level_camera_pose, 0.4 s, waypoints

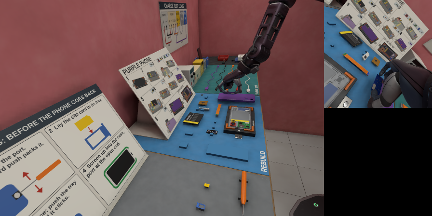R 271 342 746, 0 100 0, -91 0 42, 25, tips 13 14 91, 14 65 92, 5 37 54, -8 35 48, -18 34 44. Base. Camera 1201, -5 45 89, 99 12 0
R568585437500600500409500542025t500500500i500500500m500500500r500500500l500500500 B500500500

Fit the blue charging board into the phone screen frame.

R574589417500600500409500542010t500503499i501495499l501499501
